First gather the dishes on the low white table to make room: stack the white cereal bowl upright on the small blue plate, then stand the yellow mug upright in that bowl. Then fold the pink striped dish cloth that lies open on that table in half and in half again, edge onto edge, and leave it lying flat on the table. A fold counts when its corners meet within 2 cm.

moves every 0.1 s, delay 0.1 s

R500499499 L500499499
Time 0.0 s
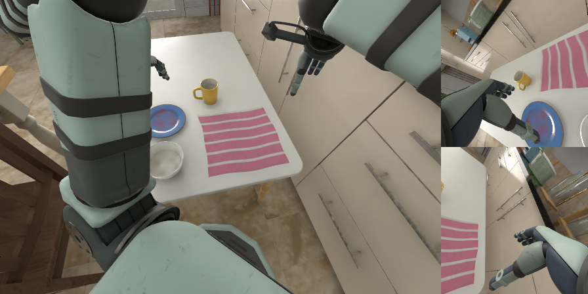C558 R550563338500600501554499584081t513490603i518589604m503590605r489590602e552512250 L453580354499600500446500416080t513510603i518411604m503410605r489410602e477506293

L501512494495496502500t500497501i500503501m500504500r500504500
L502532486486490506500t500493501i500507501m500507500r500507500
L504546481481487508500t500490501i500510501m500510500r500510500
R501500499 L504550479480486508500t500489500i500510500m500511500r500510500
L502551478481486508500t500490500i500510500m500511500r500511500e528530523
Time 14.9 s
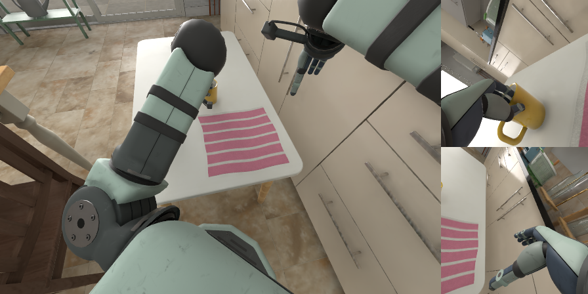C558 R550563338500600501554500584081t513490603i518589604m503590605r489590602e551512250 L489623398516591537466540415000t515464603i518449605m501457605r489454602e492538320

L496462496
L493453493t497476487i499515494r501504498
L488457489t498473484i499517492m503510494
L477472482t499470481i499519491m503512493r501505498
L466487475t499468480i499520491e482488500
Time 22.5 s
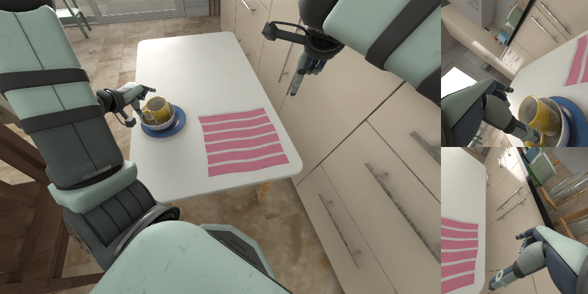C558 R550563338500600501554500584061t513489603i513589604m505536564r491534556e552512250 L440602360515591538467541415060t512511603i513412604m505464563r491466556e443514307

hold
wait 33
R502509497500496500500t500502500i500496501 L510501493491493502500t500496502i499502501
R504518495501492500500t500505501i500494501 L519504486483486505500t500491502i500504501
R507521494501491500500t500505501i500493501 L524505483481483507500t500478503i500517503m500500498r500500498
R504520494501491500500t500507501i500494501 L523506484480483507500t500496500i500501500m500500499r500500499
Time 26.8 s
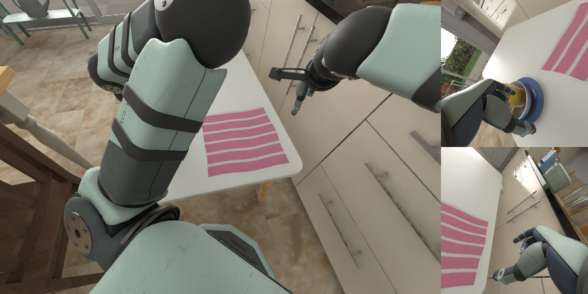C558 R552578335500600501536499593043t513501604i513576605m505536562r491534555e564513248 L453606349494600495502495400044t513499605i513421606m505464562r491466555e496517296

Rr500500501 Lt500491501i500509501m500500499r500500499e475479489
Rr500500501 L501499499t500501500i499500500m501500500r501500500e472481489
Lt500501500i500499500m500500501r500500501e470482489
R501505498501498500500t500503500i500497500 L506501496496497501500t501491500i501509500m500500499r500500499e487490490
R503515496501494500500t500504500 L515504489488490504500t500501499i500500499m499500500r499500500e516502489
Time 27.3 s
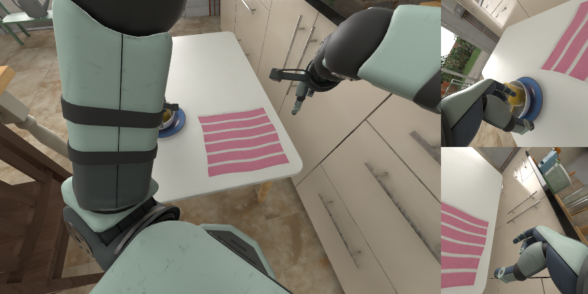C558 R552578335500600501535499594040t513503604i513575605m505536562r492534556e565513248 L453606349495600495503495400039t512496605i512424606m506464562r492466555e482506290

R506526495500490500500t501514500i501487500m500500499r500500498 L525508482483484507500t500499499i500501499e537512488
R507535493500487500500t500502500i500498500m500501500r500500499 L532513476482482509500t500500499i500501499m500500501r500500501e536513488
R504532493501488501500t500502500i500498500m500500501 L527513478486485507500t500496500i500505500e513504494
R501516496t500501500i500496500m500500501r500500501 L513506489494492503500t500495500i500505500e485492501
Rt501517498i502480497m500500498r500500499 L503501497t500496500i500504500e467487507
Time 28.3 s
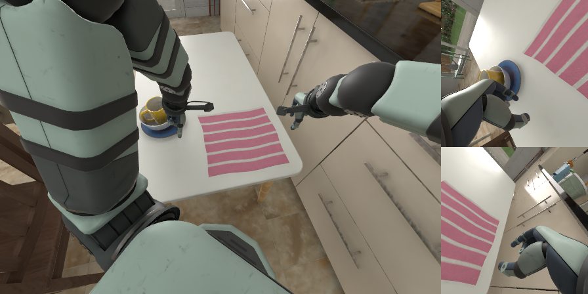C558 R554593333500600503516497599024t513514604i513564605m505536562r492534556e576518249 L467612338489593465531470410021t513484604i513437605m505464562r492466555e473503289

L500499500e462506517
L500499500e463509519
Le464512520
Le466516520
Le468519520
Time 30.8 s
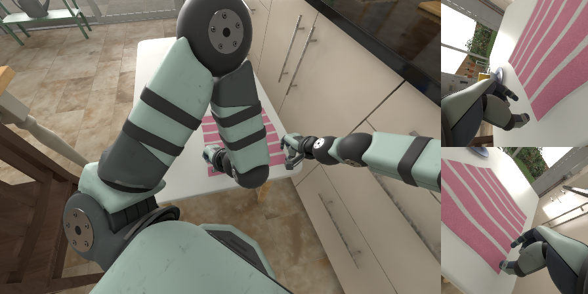C558 R559630328500600504480496598019t512517605i513562605m505536562r492534555e591538255 L494630316473596495534504406019t512483604i513439605m505463562r492466555e499525305

hold
R503512498e506511502 L504512496
R506523497e509520505 L507524494
R505525498 L506526496500501500500
R501519499 L502520498
R499510499 L499510498
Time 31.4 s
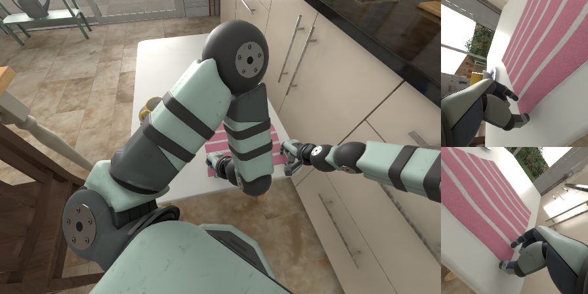C558 R561640327499600504481496598020t512517605i513562605m505536562r492534555e594544257 L496640314473596495533504406019t512483604i513439605m505463562r492466555e506533306

hold
hold
Lt501502501
Rt501502500i500499500 Lt501500501i500502500
R499505499t501506500i500495500 Lt501497501i500505500
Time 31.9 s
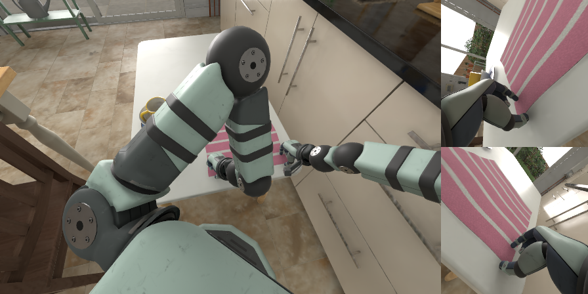C557 R561640328500600504481496598020t512517604i513562605m505536562r492534555e594545258 L497641315473596495533504406018t511482604i513439605m505463562r492466555e507535307

R499503499 Li500505500
Ri500495500 L498503500t501496500i500506500
Rt501506500i500495500 Lt501495500i500506500
R499502500i500495500 Lt501494500i500506500
Rt500507500i500495500 Lt502494500i501506500
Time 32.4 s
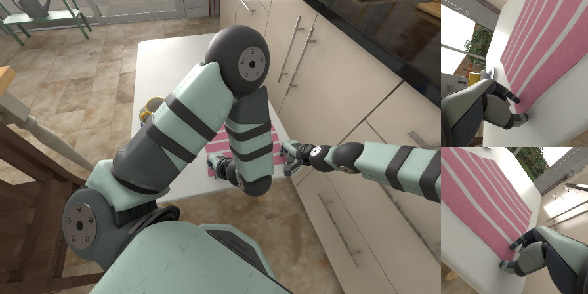C557 R561640328500600504480496598015t512518605i513555605m505536562r492534555e594545258 L497640315473596494533504406013t511481605i513447606m505463562r492466555e507535307

Rt500508499i500495500 L497502500t502493500i501506500
Rt500508499i500495500 Lt502492500i501506500
R500502500t501508499i501495500 Lt502492499i501506499
R500501500i501494500 L498502500t502491499i501506499
Rt501506500i501494500 L498501500t502491499i500505499
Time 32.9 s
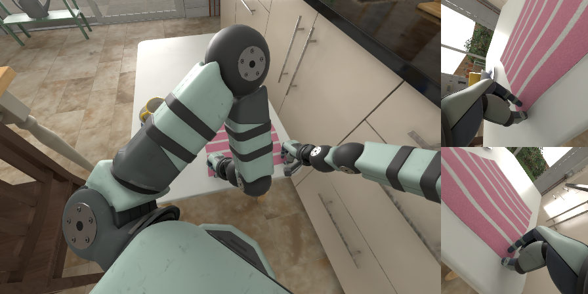C557 R561640327500600504480496598005t512525605i514547606m505536562r492534555e594545258 L497640315473596494533504406004t511476605i514456605m505463562r492466555e507535306

R499500500t500505500i501494499
Rt500505500i501493498 L499500500t502493500i501504499e500504502
R499499500t500506500 L499499500t502494500
Rt500507499 Lt501493499i500502499
Rt500508499 Lt501492499
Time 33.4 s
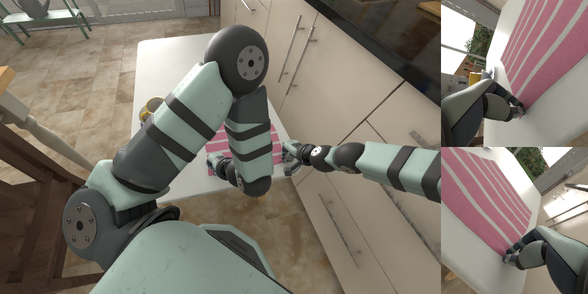C558 R561639327500600504481496598000t513529606i514541605m505536562r492534555e594544257 L497640315473596495533504406000t512469605i515460605m505463562r492466555e506535307

Rt500508498i500496499 Lt501492499
R500499499t501516495i502487495m500500498r500500498 Lt501491499
Rt502523490i504479489m500500497 Lt502490497i501507498
R500499499t503526488i505476487r500500497 L500498499t503482493i503515493m500500498r500500498
R499496499m500500497 L500495499t504472489i504522488m500500497
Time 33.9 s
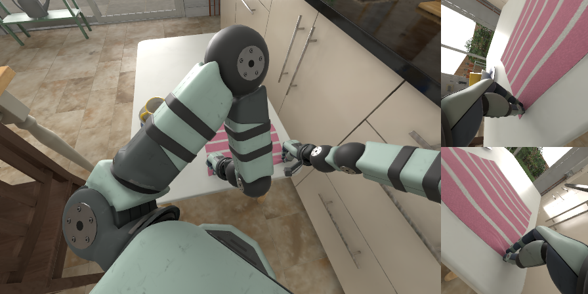C558 R561639327500600504481496598000t513531605i514542605m505537560r492534553e594544257 L497640314473596495533504406000t510466606i514460605m505463562r492466555e506535306

R499491500r500500498 L499491500t505472488i505523487r500500497
R499485500m500500497r500500498 L499486500m500500497
R500482499r500500498 L499483499r500500498
R500488499m500500497r500500498 L499488499t505507502i498489505m500500498r500500498
Rr500500498 Lt505508502m500501499r500499499
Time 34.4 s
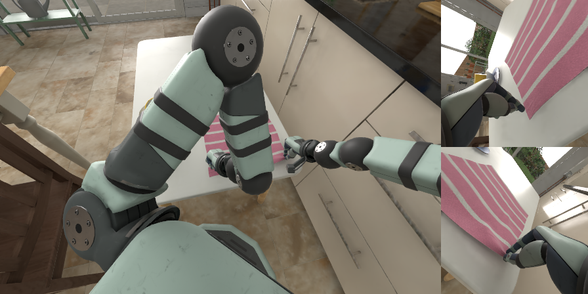C558 R561633327500600504481496598000t512531605i514542605m505537556r492534550e594540255 L497634314473596495533504406000t507456602i516469601m505462559r492466552e503529305

Rm500500498r500501498 Li499489504m500501501r500500502
Rm500501498r500501498 Lt505502500i500495502r500500502
R499499500 Lt505501500m500501500r500500501
Rr500501499 Lm500500499r500499499
Li500496502
Rr500501499 L499500499t504502501i501496502m500500499r500500499
Lr500500499
Li501496502
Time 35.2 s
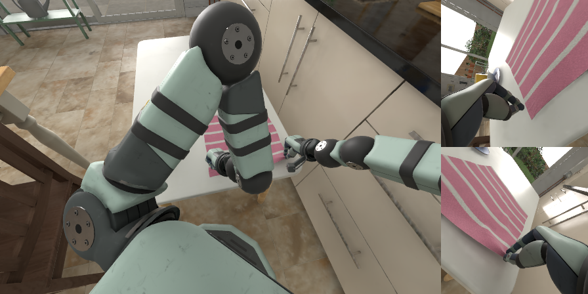C558 R561632327500600504480496598000t512531605i514542605m505538553r492536547e593539255 L496633314473596495533504406000t507458601i516465603m505463558r492465552e502528305

hold
Lt503504501i500494502
Li500494502m500500501r500500501
Lt502504501m500500502r500501502
Lt503502501i501495502
Lt502501501r500500501
Li501495502
Lt502502501
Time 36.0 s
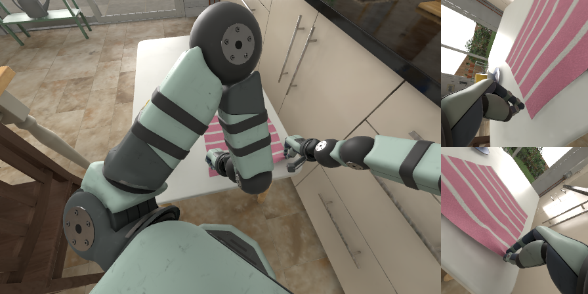C558 R561632327500600504480496598000t512531605i514542605m505538553r492536547e593539255 L496633314473596495533504406000t508459601i517463604m505463560r492466553e502529305

Lt502503501
Li500496501
Li500497501
Lt502502501
Lt502501500i501497501
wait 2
Lt502500501i501498501m500500499r500500499
hold
L500502500501500499500t502501501i501497501m500500499r500500499
L500508501503500494500t501509502i499491503m500500501r500500501
L500514501503500490500t501520502i498481504m500500503r500500502
L500518500t501524501i498475503m500500504r500501503
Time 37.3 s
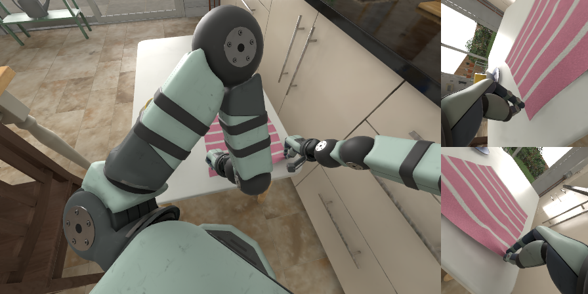C558 R561632327500600504480496598000t512531605i514542605m505538553r492536547e593539255 L497635315477597497533505406000t508461602i518461604m505463559r492466552e503530305

L499517500501500498500t502518500i498481500
L500509500i498486499m500500501
Lt502503501i500488498r500500501
Li499490498
Li498491498
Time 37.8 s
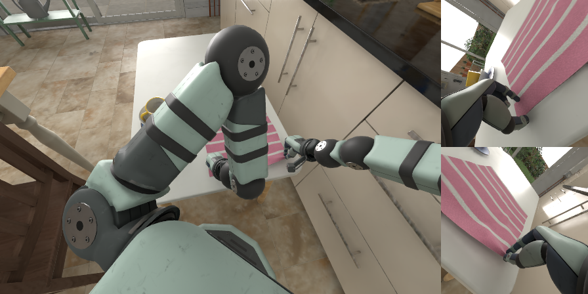C557 R561633327500600504481496598000t512531605i514542605m505538553r492536547e593540255 L497640316482598499533505406021t510485603i515439606m505463562r492467555e506535307

L498505499499500500500t502499501i497497499
Lt503497501i499501501
L498503499t503495501i500504501
hold
Li500505500
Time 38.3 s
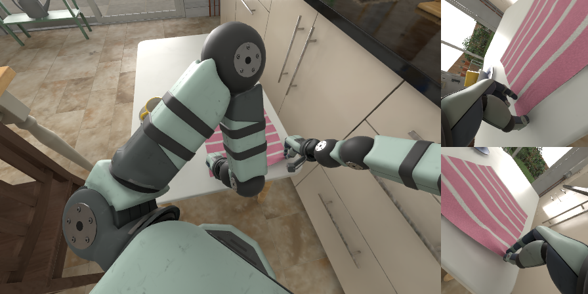C557 R561633327499600504480496598000t512531605i514542605m505538553r492536547e593540255 L497640315483599498533503406022t510485604i513435605m505463562r492467556e505534307

L498503500t502495500i500505500
Li500505500
Lt502495500i500505500
L498502500i500505500
Lt502494500i500505500
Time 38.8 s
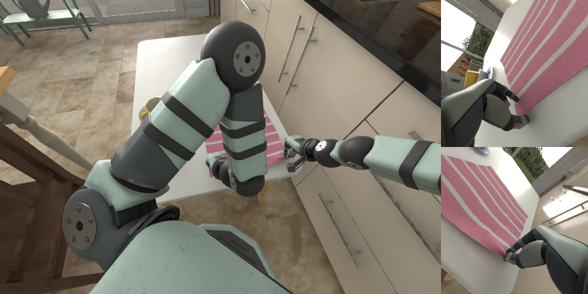C557 R561633327499600504480496598000t512531605i514542605m505538553r492536547e593539255 L497640315483599498533503406018t511484605i513442605m505464562r492467556e505534307

Lt502493500i500505500
Li500505500
L498501500t501492500i500505500
Lt501492500i500505500
L499501500t501492499i500506500
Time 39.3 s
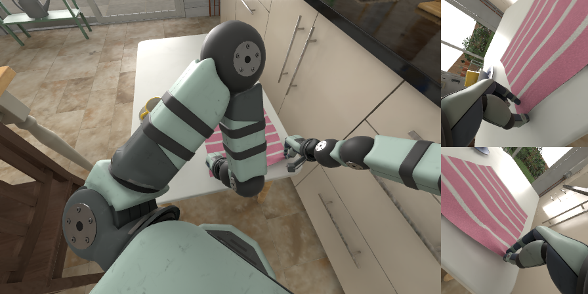C557 R561632327500600504480496598000t512531605i514542605m505538553r492536547e593539255 L497640315483599498533503406011t511481605i513451606m505464562r492467556e505534307

L499500500t502491499i501506500
Lt502492499i501506499
Lt501494500i501506498
Lt501495500i501505498
Lt500495500
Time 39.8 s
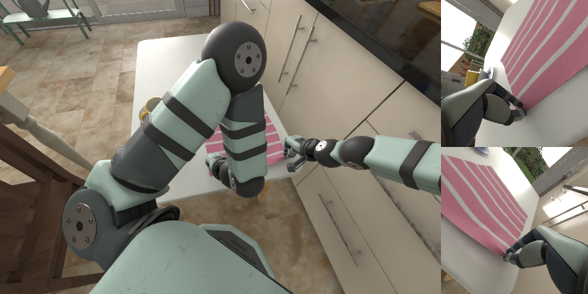C558 R561632327500600504480496598000t512531605i514542605m505538553r492536547e593539255 L497640315483598498533504406000t512472605i514459605m505464562r492467556e506534307

Lt500494500
L500498499t500493499
L499495499t501491499
L499490500t501491499
L500484500t501490499
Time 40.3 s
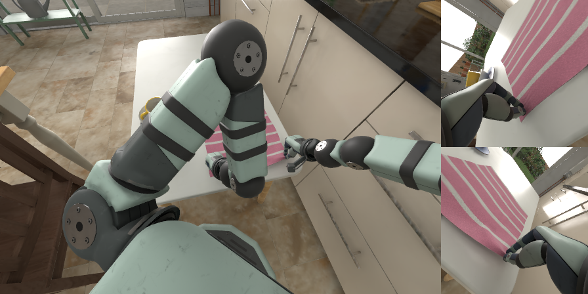C558 R561632327500600504480496598000t512531605i514542605m505538553r492536547e593539255 L497639315482598498533504406000t512470606i515461604m505464562r492467556e505533306

L500483499t501491498i500503499
L499490499t502483494i502512495m500500498r500500498
Lt501495498i500498500m500500499r500500499
Lt501497499
Li500498501m500500501r500500501
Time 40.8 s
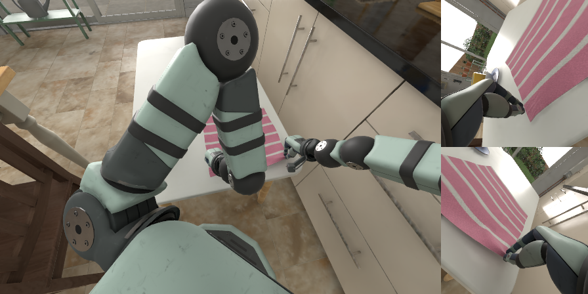C558 R561632327500600504480496598000t512531605i514542605m505538553r492536547e593539255 L497633315482598498533504406000t511467606i514460605m505463561r492466554e501527305

Lt501497499
hold
Lt501495498i500502499
Lt501494498m500500499r500500499
hold
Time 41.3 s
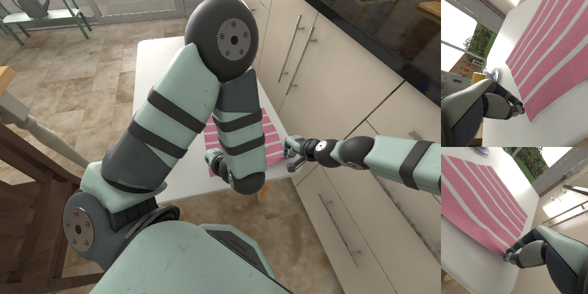C558 R561632327500600504480496598000t512531605i514542605m505538553r492536547e593539255 L497633315482598498533504406000t511467605i514458605m505463562r492466555e501527305

Lt501497499i500498500
hold
Lt501497499m500500501r500500501
hold
Li500499500
Lt501496499
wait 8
Lt501497499
hold
hold
Lt501496499
hold
hold
hold
hold
hold
Lr500500499
hold
hold
hold
Lm500500499
hold
hold
hold
Lt501496499
hold
hold
hold
Li501500500
Lt501495498i500501499m500500499r500499499
Li500501499
Lt501496499i500499500
Lt501497499
Lm500500501r500500501
Li500498500
hold
Lt501496499i500499500
hold
hold
hold
hold
Li500498500
hold
hold
hold
Li500499500
hold
hold
hold
hold
hold
hold
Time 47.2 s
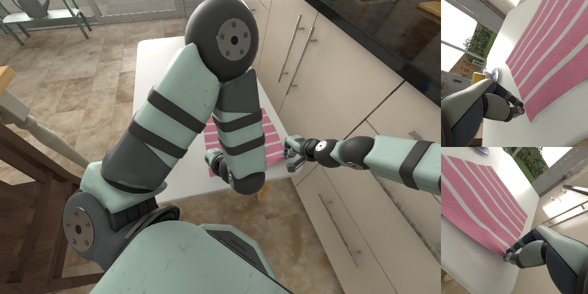C558 R561633327500600504480496598000t512531605i514542605m505538553r492536547e593539255 L497633315482598498533504406000t511467605i515459605m505463561r492466554e501527305

Li500498500
hold
Lt501498499i500497500
Lt501505500i500490502
Lt501515500i499478502m500500501r500501501
Lt501518500i498478500
hold
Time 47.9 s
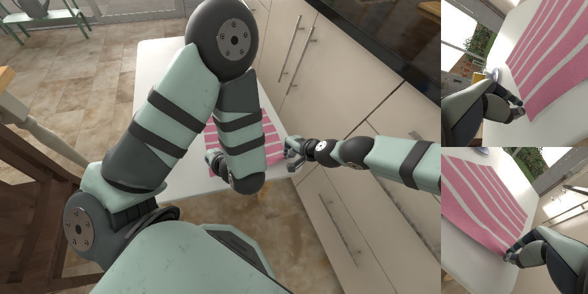C558 R561633327500600504480496598000t512531605i514542605m505538553r492536547e593539255 L497633315482598498533504406008t512476605i515447608m505464562r492466555e501527305

hold
Lt500502500i499497499
Li499500500
L500503500500502501500t500499500e501506505
L500512503499505502500
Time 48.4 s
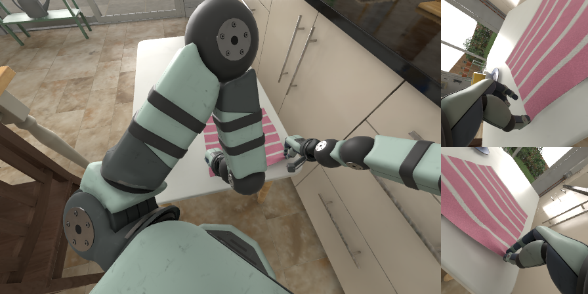C558 R561633327500600504480496598000t512531605i514542605m505538553r492536547e593539255 L497633315482598498533504406023t512486605i513436606m505463562r492467555e501527305

L499519504499506503500i500501500
L500518502
R500499499 L500513500
L500506499
Lt503499501
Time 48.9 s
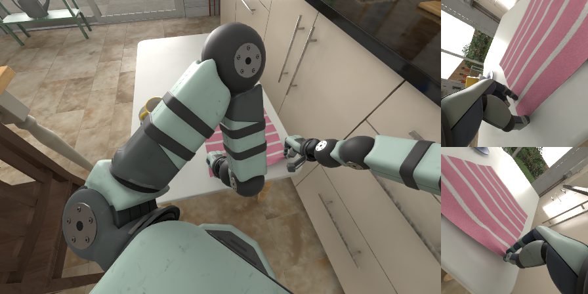C557 R561632327499600504480496598000t512531605i514542605m505538553r492536547e593539255 L497640317479598499527505404022t511485604i513437606m505463562r492467555e505535308

Lt503499501
hold
Lt504499501
Lt503497500i500504499
L498504499t503495500i500506500
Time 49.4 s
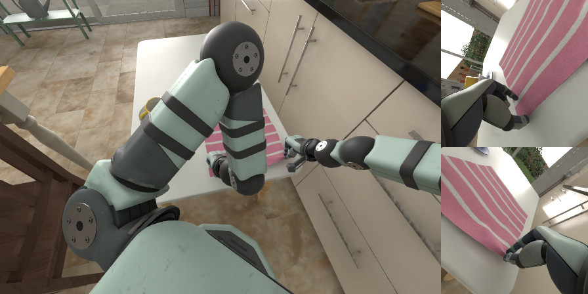C557 R561632327499600504480496598000t512531605i514542605m505538553r492536547e593539255 L497640317479598498527504404021t510484604i513438605m505463562r492467555e505534308

L498503499
Lt502495500i499505500
Li500506500
Lt502495500i500506500
Lt502494500i501506500
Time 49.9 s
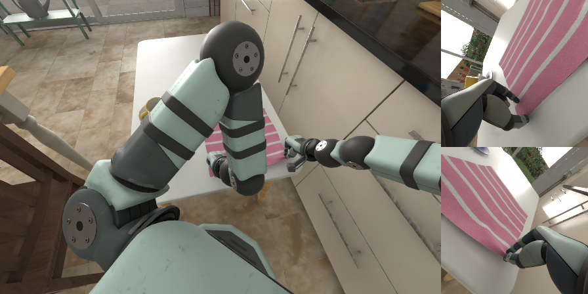C557 R561632327499600504480496598000t512531605i514542605m505538553r492536547e593539255 L497640316479598498527504404016t510483605i513446606m505463562r492467555e505534308

Li501506500
Lt502493500i501506500
L498502500t502492500i500506500
Li500507499
Lt502491499i501507498
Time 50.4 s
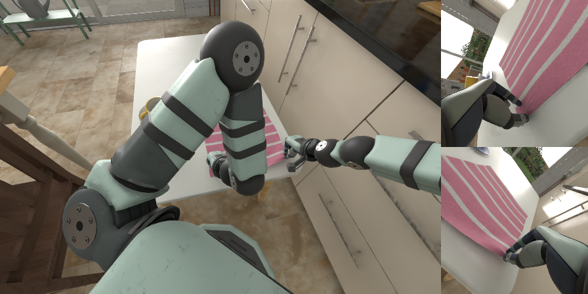C557 R561632327500600504480496598000t512531605i514542605m505538553r492536547e593539255 L497640316479598498527504404010t510482605i513454606m505463562r492467555e505534308

L498502500t502490499i501507498
L498501500
Lt502492500
L499500500t502493500
Lt502493500
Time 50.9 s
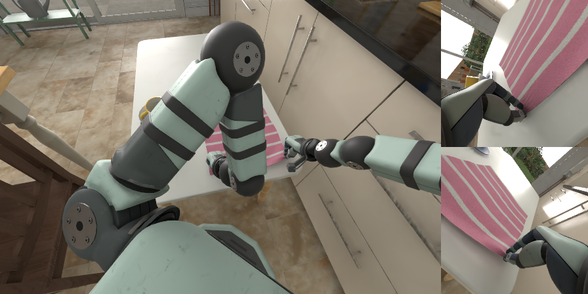C557 R561632327500600504480496598000t512531605i514542605m505538553r492536547e593539255 L497640316479598498527504404000t511473605i515462604m505463562r492467555e505534307

L499500500t501492499
Lt501491499
Lt501491499
L499499499
Lt502490498
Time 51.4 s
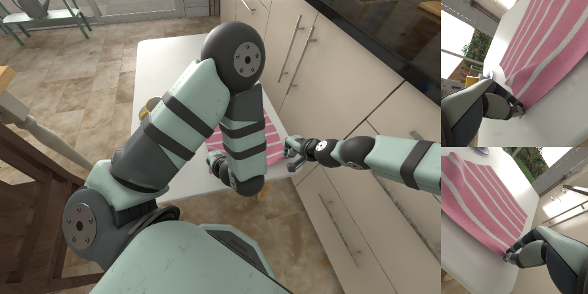C558 R561632327500600504480496598000t512531605i514542605m505538553r492536547e593539255 L497640316479598499527504404000t511468606i514459605m505463562r492467555e505534307

L499498500t503486495i502511495m500500499r500500499
L500494500t504478490i504520490m500500497r500500497
L500489499t505475488i505524487
L500484499t505476488m500500497r500500497
L499484499t507477490i504520488m500500497r500500498
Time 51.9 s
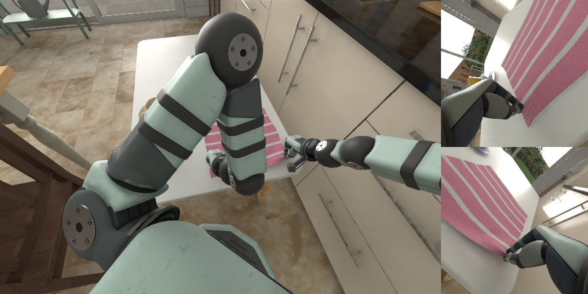C558 R561632327500600504480496598000t512531605i514542605m505538553r492536547e593539255 L497636316479598499527504404000t507460603i516466602m505463559r492466553e504532306

L499491499t505506503i498489504r500500498
Lt504508503i498487505m500501500r500499500
Lm500501502r500499502
Lt505502501i500494503m500500501r500499501
Lt505503501i500494502
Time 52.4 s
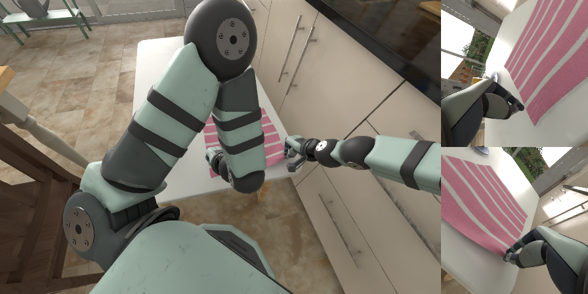C558 R561632327500600504480496598000t512531605i514542605m505538553r492536547e593539255 L497633316479598498527504404000t507458602i516466602m505464559r492466552e501527305

Lt504511503i499486504m500500501r500500501
Lt504522503i499476504m500500502r500501503
Lt503526503i498473504m500500503r500501503
Lt503519501i499480501
Li499491500
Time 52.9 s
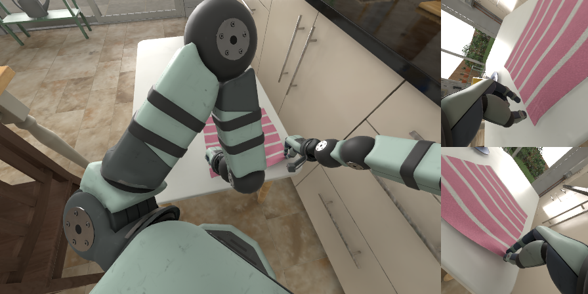C558 R561632327500600504480496598000t512531605i514542605m505538553r492536547e593539255 L497633316479598499527504404014t510479605i515442606m505463561r492466555e501527305

Lt501503500
Lt501501500
Lt501500500i499500500
Lt501499500
L500501500501499498500
L501504499502496494500
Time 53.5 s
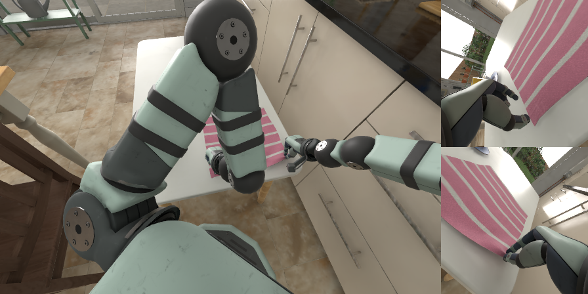C558 R561632327500600504480496598000t512531605i514542605m505538553r492536547e593539255 L497633316479598499527504404021t512484604i513437606m505463562r492466555e501528305

L502508498503493491500
L502510499504492490500
L501511499503493491500
L500513499502496495500
L500512499
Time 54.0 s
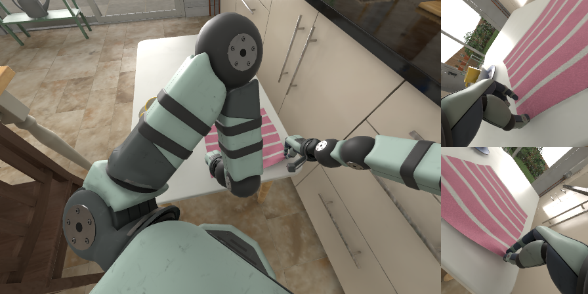C558 R561632327500600504480496598000t512531605i514542605m505538553r492536547e593539255 L498639316495600503539504408021t512484604i513437606m505463562r492466555e505533307

L500506499
Lt501500500
L499504500
Lt502501501
hold
